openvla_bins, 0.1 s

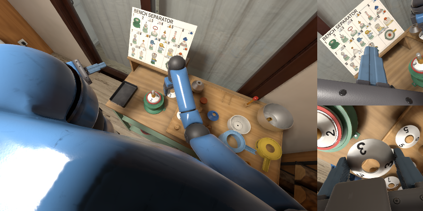R 83 -86 766, 1 45 90, 95 -28 13, 77. L -235 -166 528, 71 -51 49, 39 86 33, 0. Base. Camera 852, 0 -44 -90

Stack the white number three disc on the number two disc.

110 124 126 128 128 128 199 128 128 128 128 128 128 0 128 128 128
